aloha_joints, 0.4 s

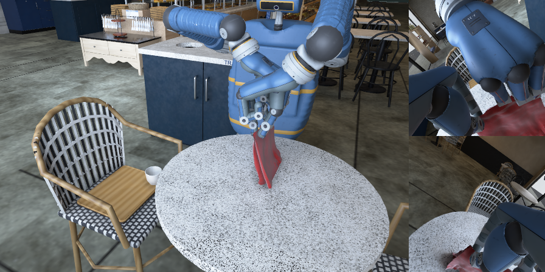R joints 111 11 80 75 -50 -57 -33, 649 153 937, 1 1 -100, 1 100 1, 0, tips 27 63 197, 31 88 199, 11 72 101, -19 69 90. L joints 128 -1 -4 53 -138 79 79, 786 151 939, 0 -1 -100, 1 100 -1, 0, tips 26 -60 198, 31 -85 201, 11 -72 101, -19 -69 90. Torso joints 55. Camera 1571 354 1345, -79 -39 -48, -45 90 1
[2.233, -0.025, -0.065, 0.923, -2.409, 1.384, 1.371, 0.00, 0.026, -0.060, 0.198, 0.031, -0.085, 0.201, 0.011, -0.072, 0.101, -0.019, -0.069, 0.090, 1.940, 0.195, 1.402, 1.302, -0.869, -1.000, -0.580, 0.00, 0.027, 0.063, 0.197, 0.031, 0.088, 0.199, 0.011, 0.072, 0.101, -0.019, 0.069, 0.090, 0.055]

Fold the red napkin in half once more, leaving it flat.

[2.210, -0.090, -0.030, 0.952, -2.376, 1.299, 1.386, 0.00, 0.029, -0.084, 0.189, 0.035, -0.058, 0.191, 0.011, -0.072, 0.101, -0.018, -0.069, 0.090, 1.912, 0.318, 1.379, 1.413, -0.888, -0.982, -0.613, 0.00, 0.027, 0.067, 0.196, 0.030, 0.085, 0.198, 0.011, 0.072, 0.101, -0.019, 0.069, 0.090, 0.055]
